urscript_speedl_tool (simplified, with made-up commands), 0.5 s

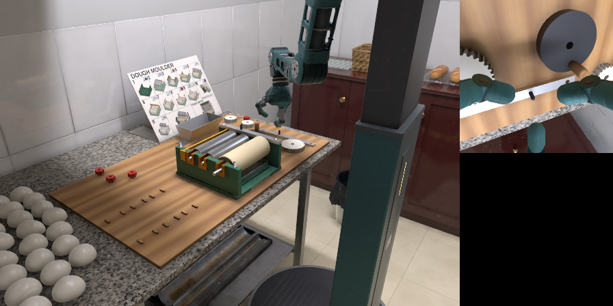R 161 531 1365, -11 94 33, -22 -35 91, 45, tips 0 -31 136, 27 15 136, -27 15 136. Base. Camera 644, -1 44 90, 100 1 0

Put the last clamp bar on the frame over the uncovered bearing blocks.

speedl(in_tool([-0.094, 0.055, -0.001, 0.17, -0.26, 1.33]), a=5)
rq_move(176)
set_thumb([0.000, 0.000, 0.000])
set_index([0.000, 0.000, 0.000])
set_middle([0.000, 0.000, 0.000])
set_base([0.000, 0.000, 0.000])
